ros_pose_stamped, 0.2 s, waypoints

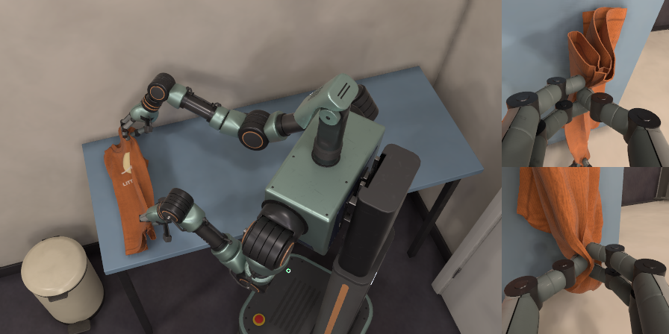R 721 -1 115, 38 39 -84, 56 62 55, 0, tips 0 -6 143, 12 8 146, -12 8 146. L 474 217 115, 51 -2 -86, 63 69 35, 0, tips 0 0 141, 12 -8 147, -12 -1 143. Base. Camera -181 756 1616, 28 -47 -84, -86 -51 1
right_pose: {position: {x: 0.7210, y: -0.0009, z: 0.1148}, orientation: {x: 0.345, y: 0.894, z: 0.263, w: 0.111}}
right_gripper: {position: 0.0000}
right_thumb: {thumb_x: 0.0000, thumb_y: -0.0061, thumb_z: 0.1430}
right_index: {index_x: 0.0115, index_y: 0.0083, index_z: 0.1456}
right_middle: {middle_x: -0.0115, middle_y: 0.0084, middle_z: 0.1456}
left_pose: {position: {x: 0.4738, y: 0.2169, z: 0.1151}, orientation: {x: 0.379, y: 0.887, z: 0.094, w: 0.247}}
left_gripper: {position: 0.0000}
left_thumb: {thumb_x: 0.0000, thumb_y: 0.0002, thumb_z: 0.1413}
left_index: {index_x: 0.0115, index_y: -0.0084, index_z: 0.1466}
left_middle: {middle_x: -0.0115, middle_y: -0.0009, middle_z: 0.1434}
base: {forward: 0.0000, left: 0.0000, turn_left: 0.000}

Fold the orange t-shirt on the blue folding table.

right_pose: {position: {x: 0.7158, y: -0.0057, z: 0.1026}, orientation: {x: 0.345, y: 0.894, z: 0.265, w: 0.106}}
right_thumb: {thumb_x: 0.0000, thumb_y: 0.0120, thumb_z: 0.1328}
right_index: {index_x: 0.0115, index_y: -0.0074, index_z: 0.1382}
right_middle: {middle_x: -0.0115, middle_y: -0.0076, middle_z: 0.1376}
left_pose: {position: {x: 0.4685, y: 0.2118, z: 0.1032}, orientation: {x: 0.381, y: 0.886, z: 0.084, w: 0.251}}
left_thumb: {thumb_x: 0.0000, thumb_y: -0.0130, thumb_z: 0.1327}
left_index: {index_x: 0.0115, index_y: 0.0096, index_z: 0.1374}
left_middle: {middle_x: -0.0115, middle_y: 0.0100, middle_z: 0.1375}
